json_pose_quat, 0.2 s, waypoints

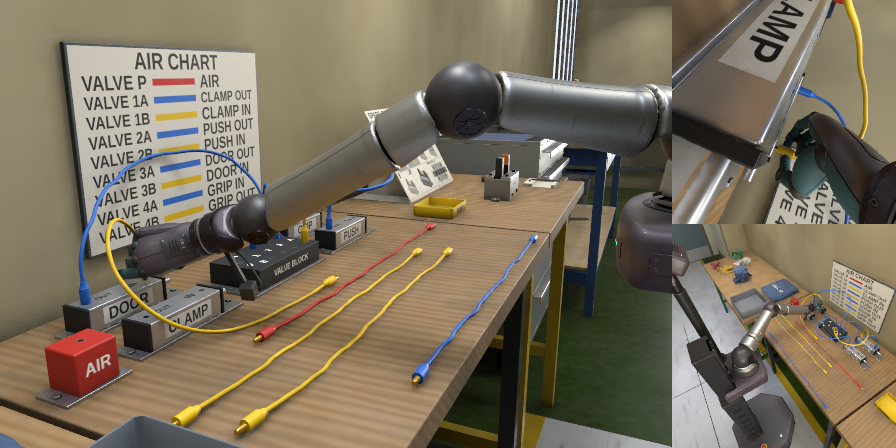R 858 286 60, 86 -31 -39, 33 94 -2, 1, tips 15 35 104, 18 58 107, 7 45 63, -10 43 55, -22 42 51. Base. Camera 126 968 366, 46 -86 -24, -88 -47 -2
{"arm": {"position": [0.858, 0.286, 0.060], "rotation": [0.542, 0.135, 0.823, -0.102], "gripper": 0.001, "thumb": [0.015, 0.035, 0.104], "index": [0.018, 0.058, 0.107], "middle": [0.007, 0.045, 0.063], "ring": [-0.010, 0.043, 0.055], "little": [-0.022, 0.042, 0.051]}, "base": [0.000, 0.000, 0.000]}

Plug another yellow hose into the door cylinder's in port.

{"arm": {"position": [0.857, 0.282, 0.046], "rotation": [0.540, 0.133, 0.824, -0.108], "gripper": 0.000, "thumb": [0.022, 0.060, 0.089], "index": [0.024, 0.033, 0.089], "middle": [0.007, 0.044, 0.063], "little": [-0.022, 0.041, 0.051]}, "base": [0.000, -0.001, 0.000]}
